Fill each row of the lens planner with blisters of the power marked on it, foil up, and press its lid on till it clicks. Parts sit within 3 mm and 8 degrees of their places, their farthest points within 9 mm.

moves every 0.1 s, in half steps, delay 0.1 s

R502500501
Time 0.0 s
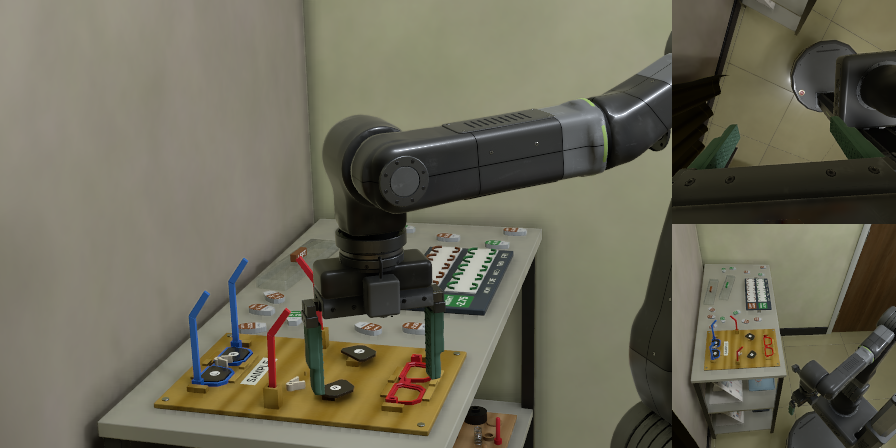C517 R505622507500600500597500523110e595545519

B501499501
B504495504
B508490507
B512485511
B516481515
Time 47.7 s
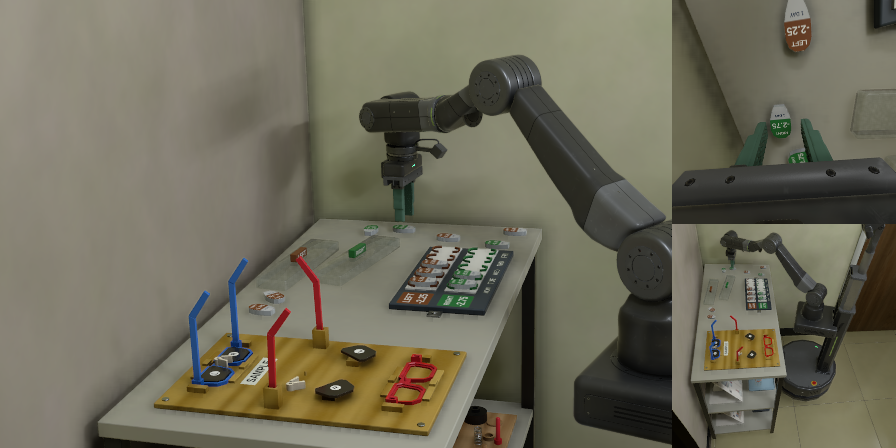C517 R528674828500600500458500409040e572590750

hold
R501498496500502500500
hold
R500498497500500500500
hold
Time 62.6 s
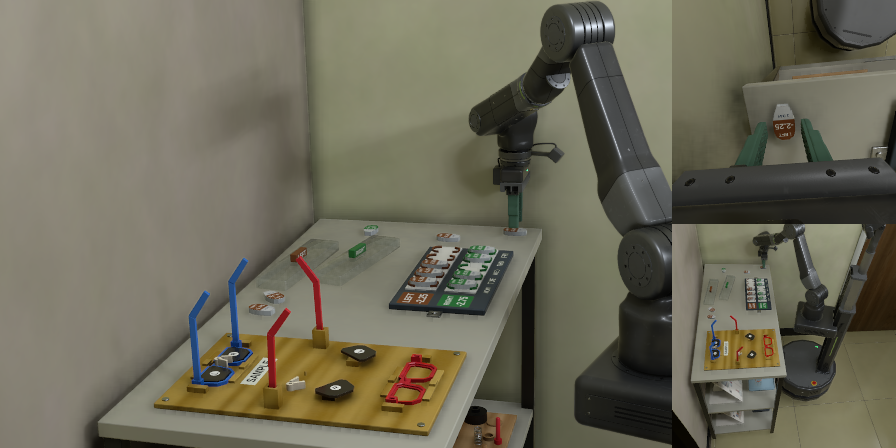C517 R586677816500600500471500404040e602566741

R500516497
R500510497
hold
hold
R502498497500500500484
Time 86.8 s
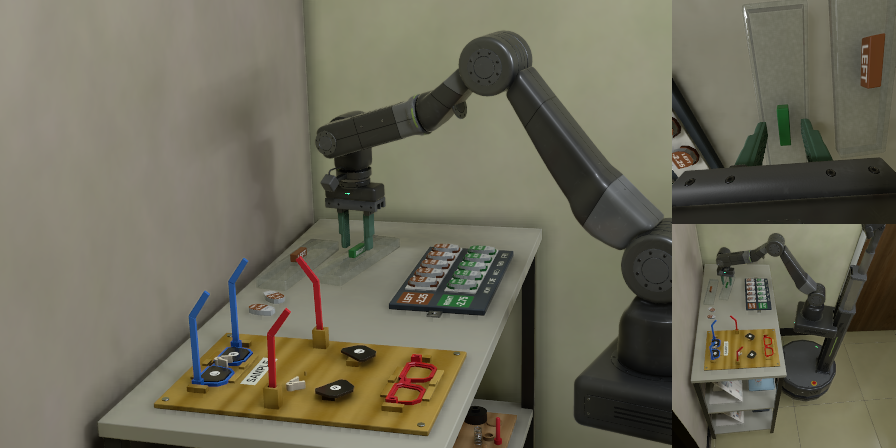C517 R502674777501600500412501547040e564575721

R501508498
hold
hold
R503500500
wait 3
R501486498
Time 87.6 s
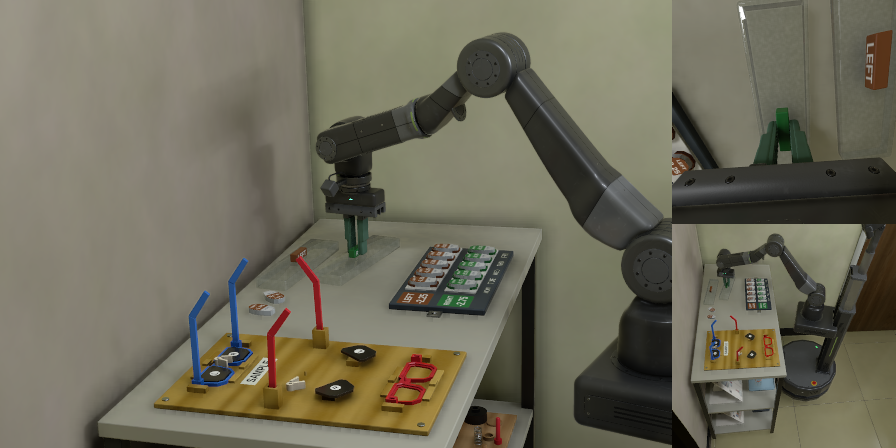C517 R501675777501600500412500548013e563575721

R504472498
R513464492
R527468488500498500500
R550474477500494500500
R571476466500492500500
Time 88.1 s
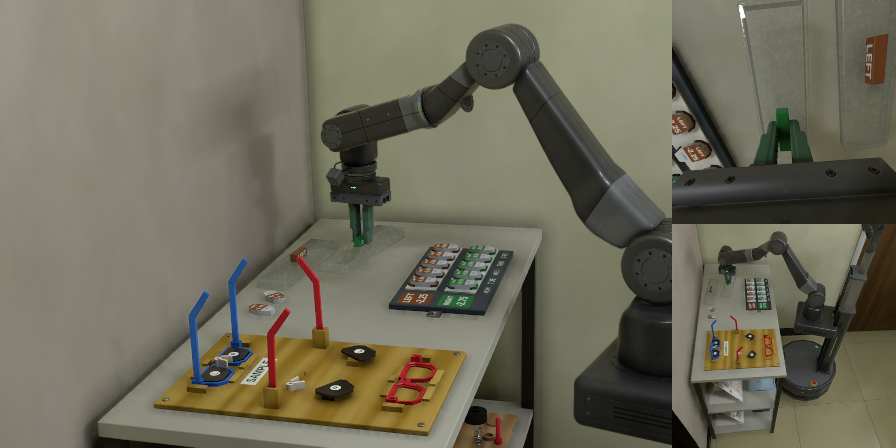C517 R506669775501600500411500547013e567572719

R587478458500490500500
R594482455500490500500
R596486455498490499500
R596488455498490499500
R596492455500490500500
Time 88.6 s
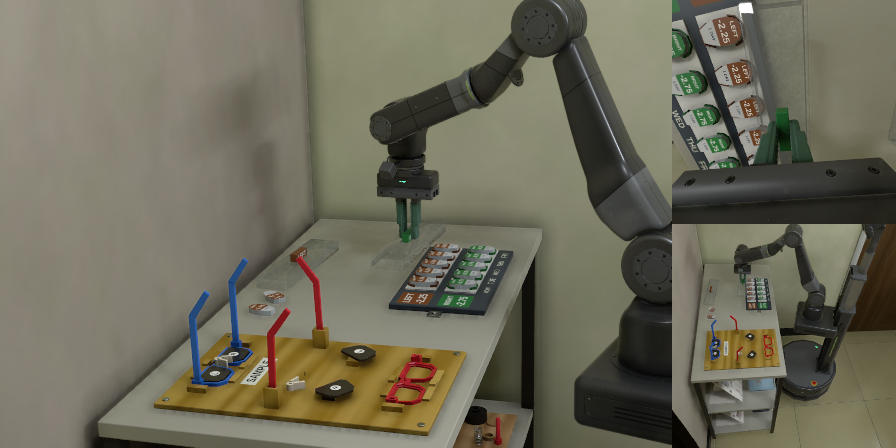C517 R530664763500600500408500538013e584558710

R595496454500490500500
R588500456498492499500
R579504462498492499500
R558510473500494500500
R535516484501496498500
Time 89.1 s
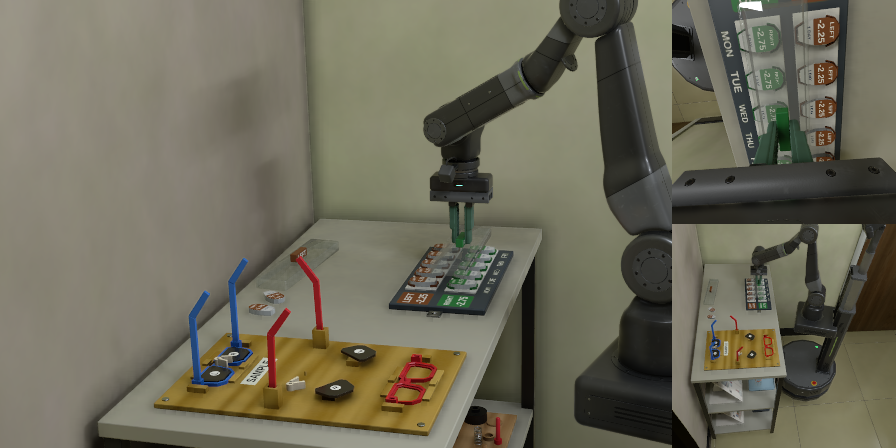C517 R553665752500600500405500530013e602549700

R516512492
hold
hold
R500508500
R501518498
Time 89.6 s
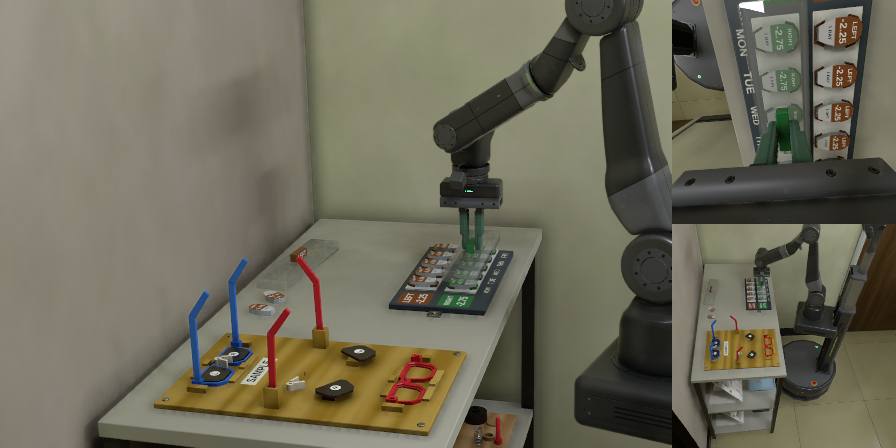C517 R556667751501600500404501529013e604549699

R501520498
R501516498
R501512498
R500508500
R500508500
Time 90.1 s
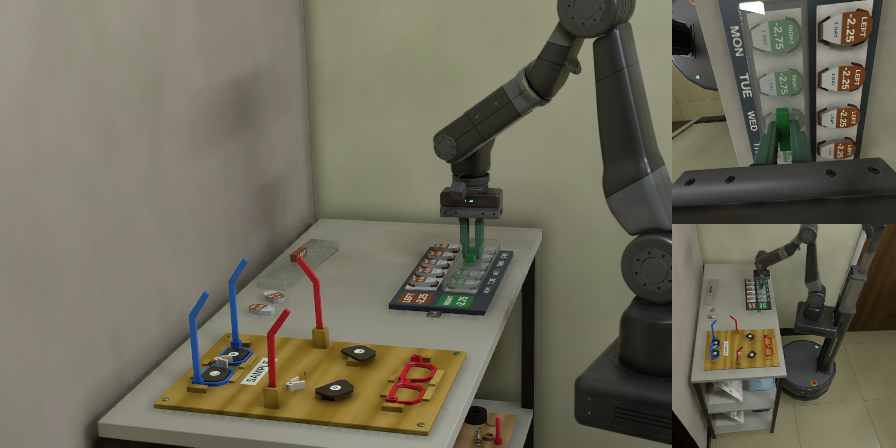C517 R556672751501600500404501529013e601550701

R501512498499500502500
R501516498
R501520498
R501526498
R501530498
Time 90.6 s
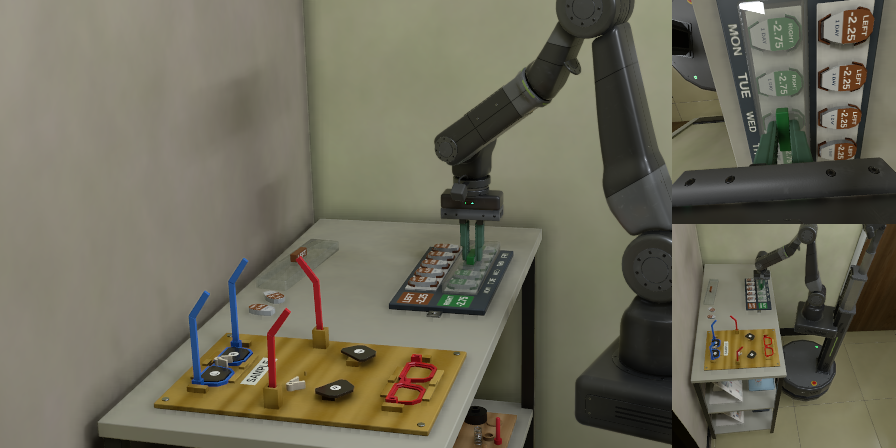C517 R556673751500600500404500529013e600550701

hold
hold
R501516498
R501508498
R501502498
R501498498
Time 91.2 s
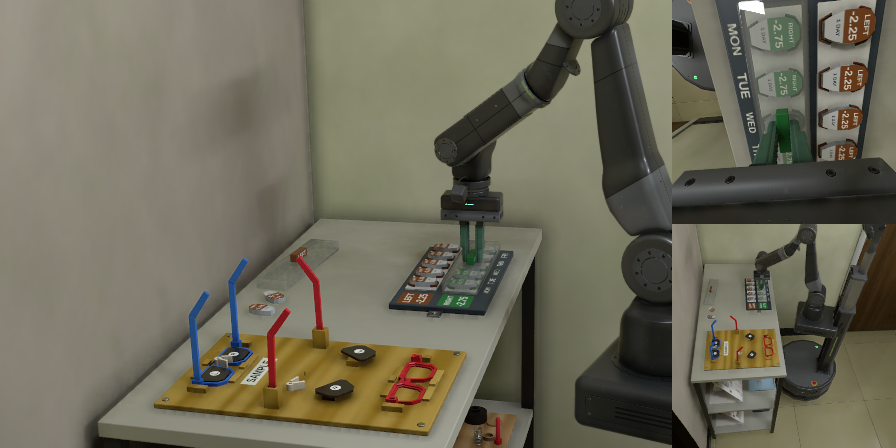C517 R556673751500600500404500529013e600550702

R501496498
hold
hold
R501496498500500500527
hold
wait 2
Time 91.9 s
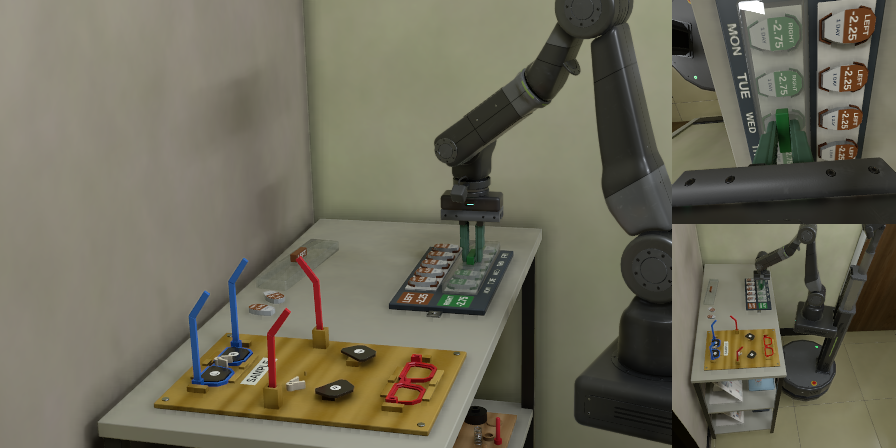C517 R556673751500600500404500529025e601550701

hold
hold
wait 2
R501478498
R498460499
R486460502
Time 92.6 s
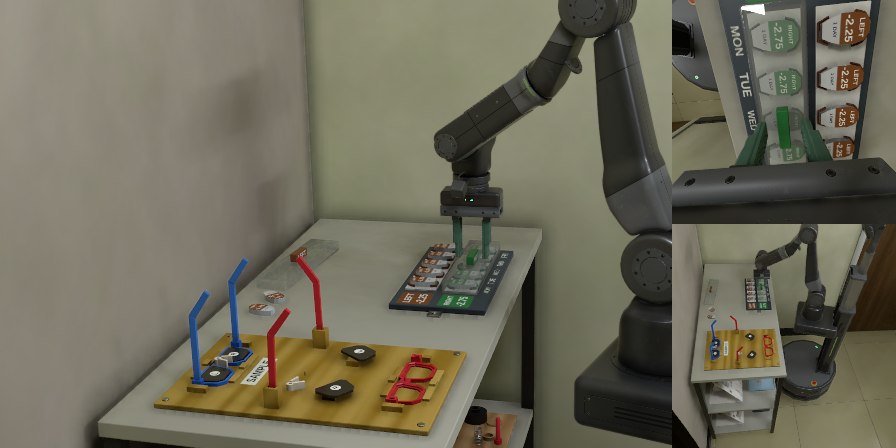C517 R556670751500600500404500529040e602549700

R468472509
R438484516498502499500
R410488523500504500500
R390492530500504500500
R382494531
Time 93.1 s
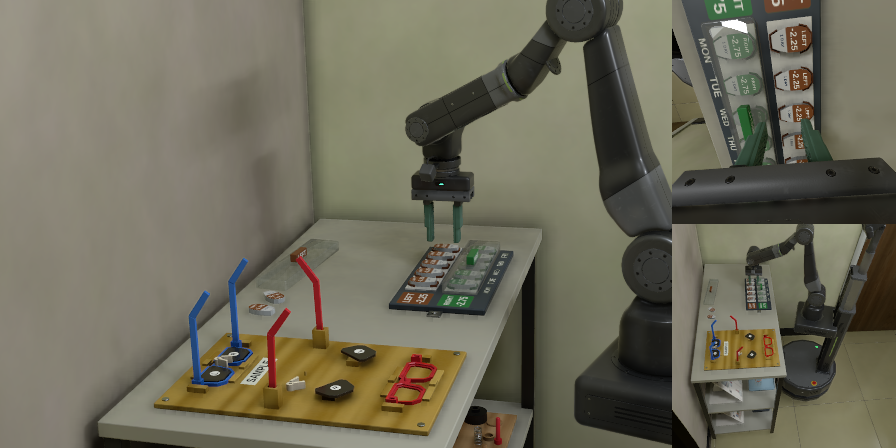C517 R540663755500600500405500531040e597551702

R379498531500502500500
R379498531502504501500
R379500531502504501500
R380504533500504503500
R380508533499504502500
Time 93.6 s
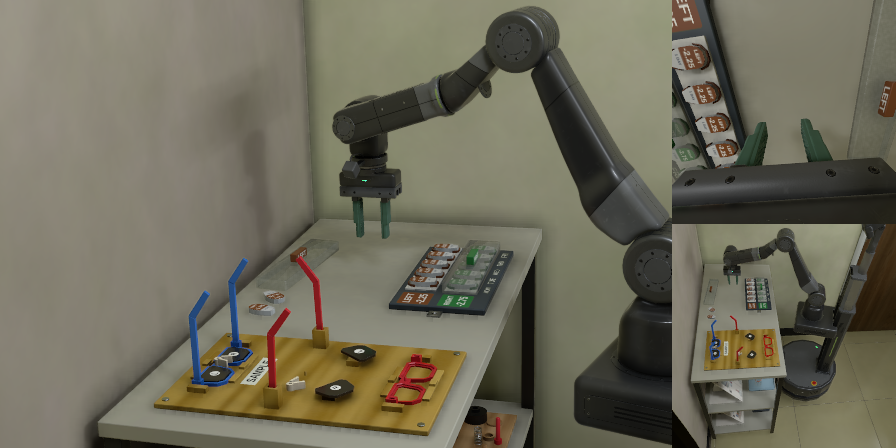C517 R506663764501600500406501534040e574564711

R382508531
R388510529502504501500
R401512526
R428516519
R458518513
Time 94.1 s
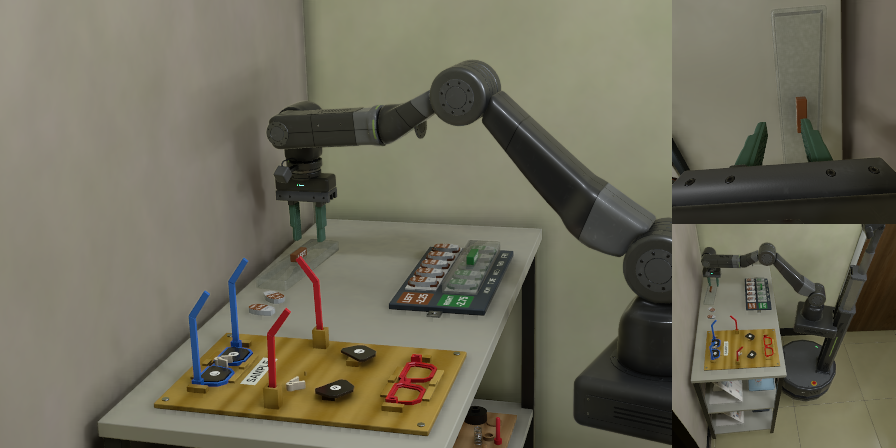C517 R476667772501600500407501536040e551586719

R484510505500502503500
R497502500
hold
hold
R502510501
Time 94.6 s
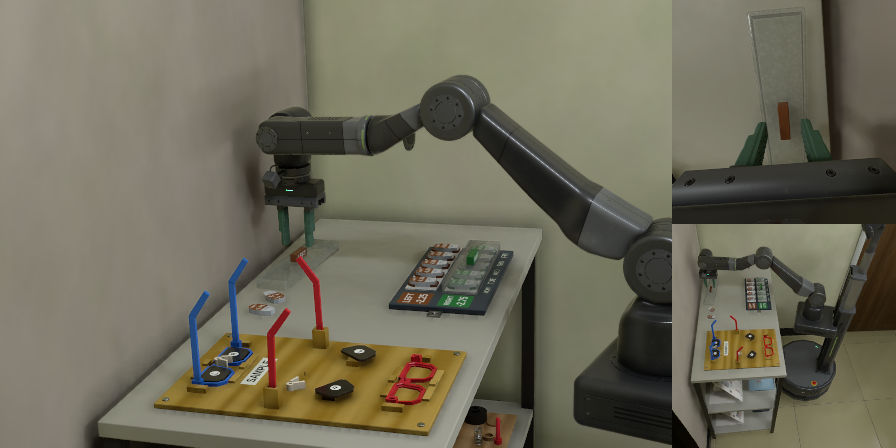C517 R472669773500600500407501537040e547593721

R502520501
R502524501500502500500
R503524500500502500460
R503518500
R503510500
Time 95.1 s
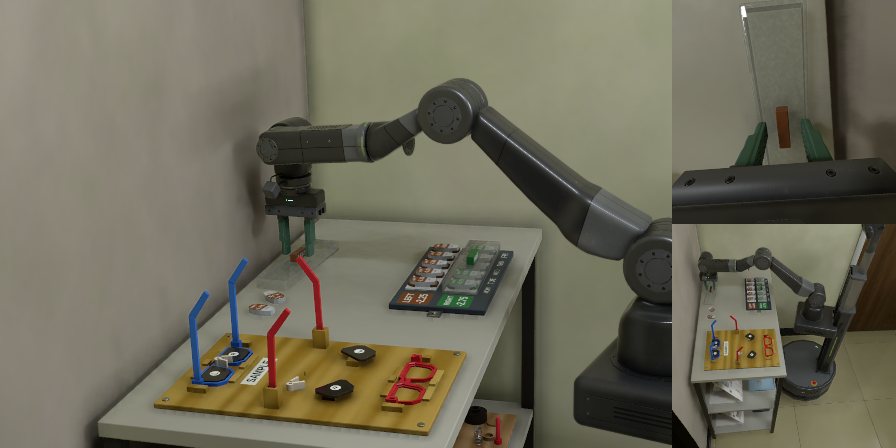C517 R472675774501600500408501538040e546594721

hold
hold
R501498498
hold
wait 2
R503484500
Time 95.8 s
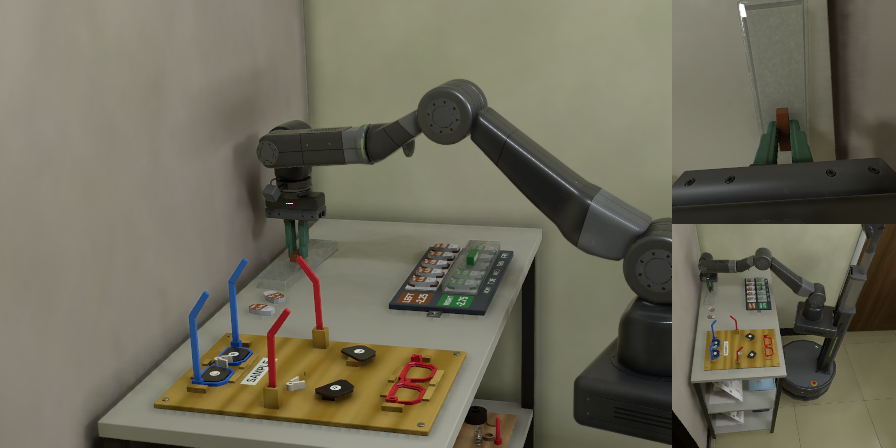C517 R472676774501600500408501538013e546595722

R506470499
R515464496
R532470491
R560472483500498500500
R588476476500496500500
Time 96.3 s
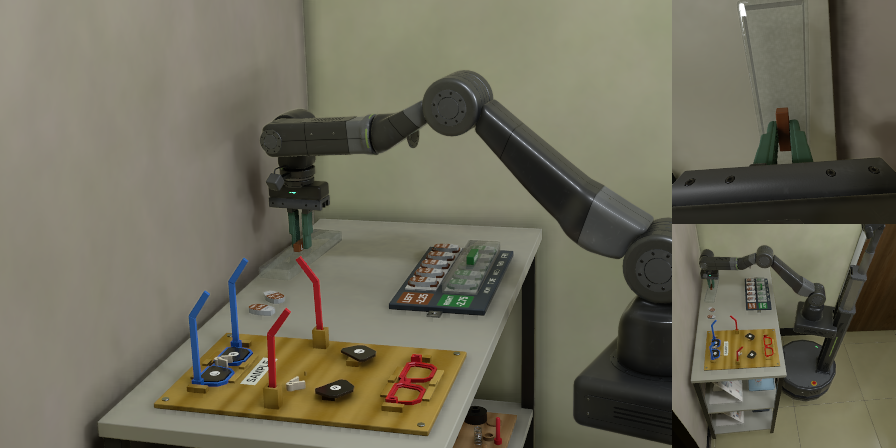C517 R475670773500600500408500538013e549590720

R606478472500494500500
R614482471
R617486471500496500500
R618488469498494499500
R617492468500494497500
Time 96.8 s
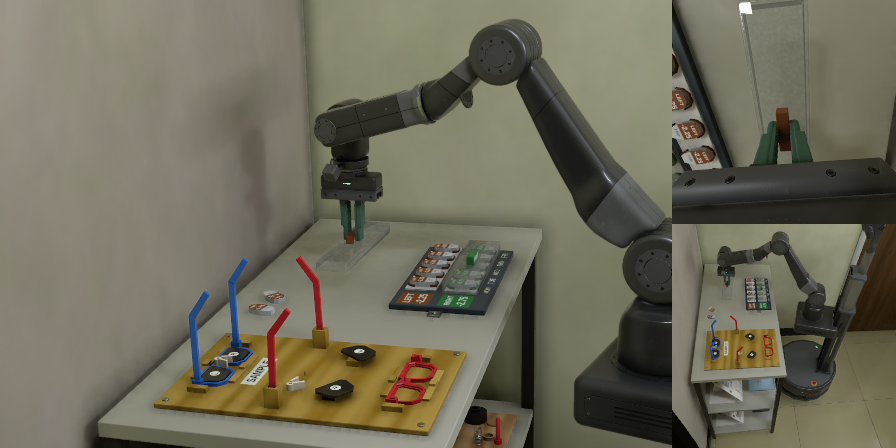C517 R503665766500600500406500534013e570567713

R616496469501496498500
R609500472500496500500
R596504475498496499500
R569512482
R541516488500498500500
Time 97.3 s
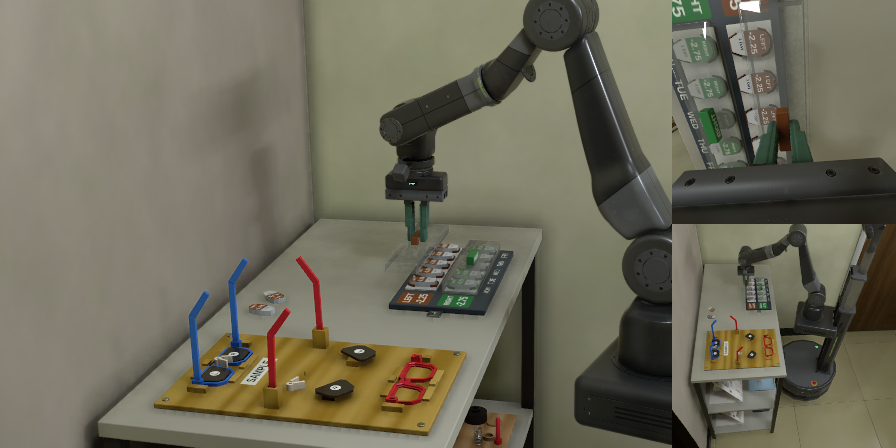C517 R533664758500600500405500530013e590554706

R520510493
hold
hold
hold
R501510498
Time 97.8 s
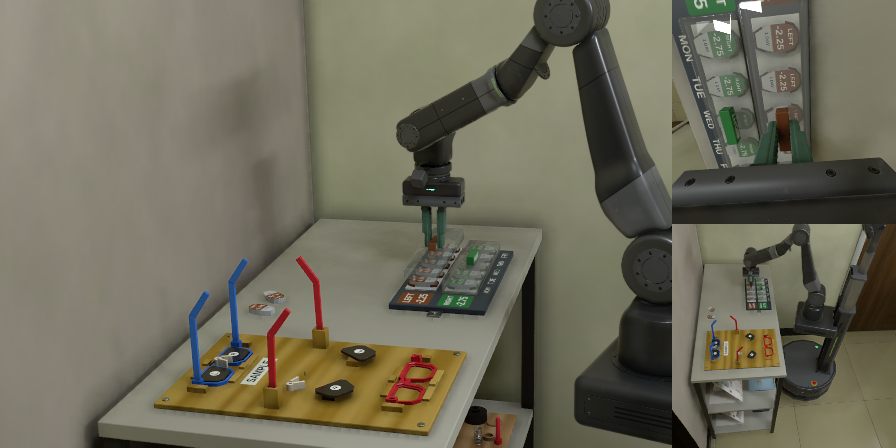C517 R539667756500600500404500529013e592553705

R501520498
R500520500
R500516500
R501510498
R501508498
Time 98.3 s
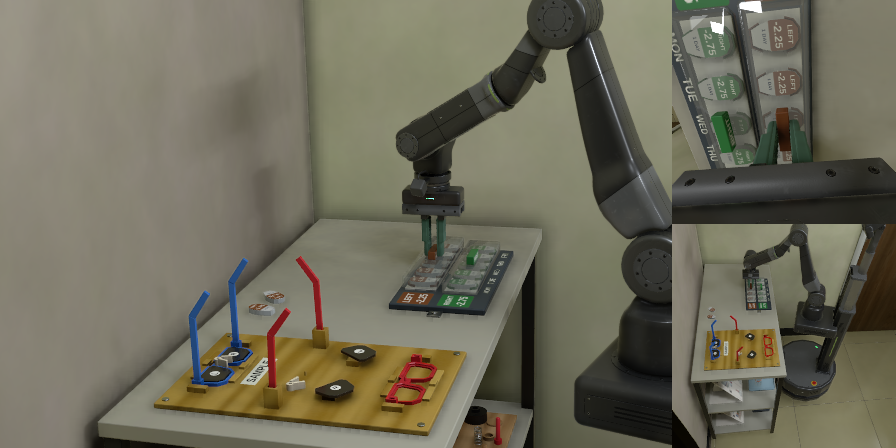C517 R538671756500600500404500529013e590554706

R501510498
R501512498
R501516498500500500500
R501522498
R501526498
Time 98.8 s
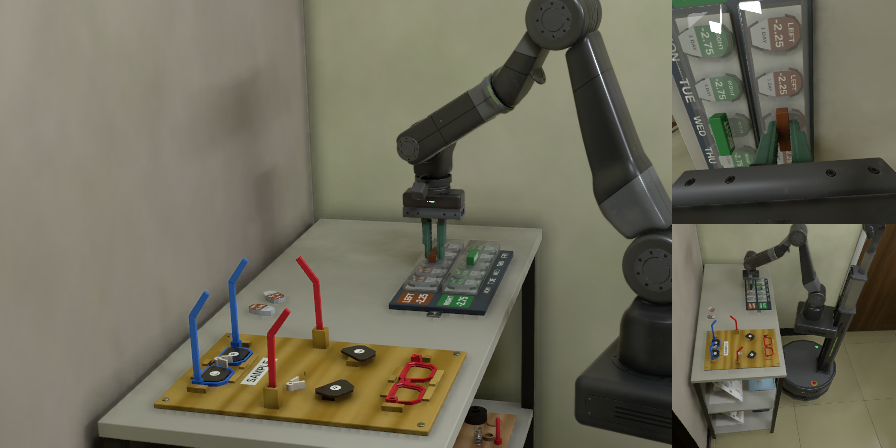C517 R539673756500600500404500529013e589555707

R501530498
hold
hold
R500518497
R500508497
R501502498
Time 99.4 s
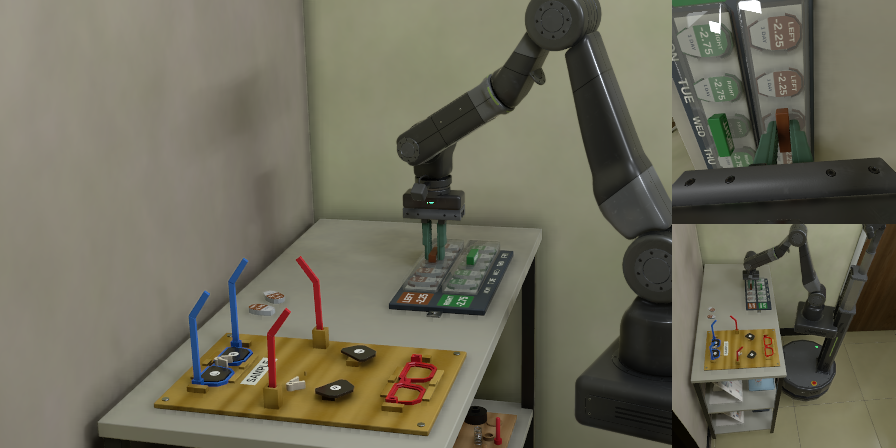C517 R539673756500600500404500529013e589555707

R501498498
R501496498
hold
hold
R500496497500500500527
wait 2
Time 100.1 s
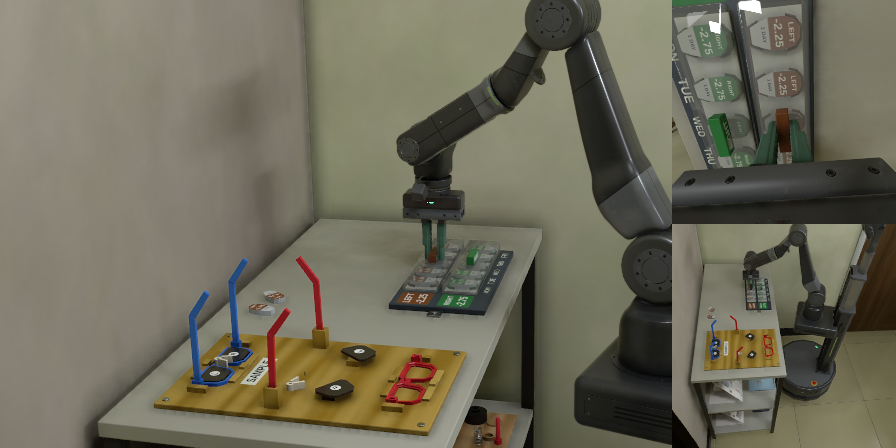C517 R539673756500600500404500529013e589555706

hold
hold
R503500500
R503490500
R503474500
R505464496500500500540
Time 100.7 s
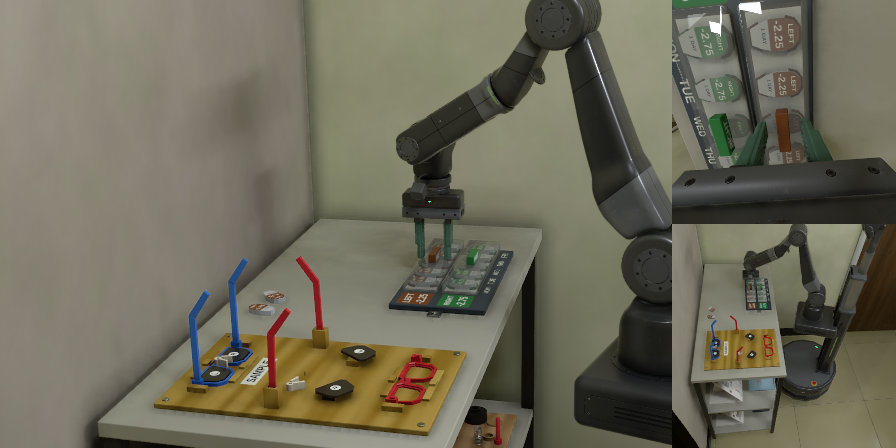C517 R538672756500600500404500529040e590554706

R509466492
R515460486
R526440479
R535424474
R536420472
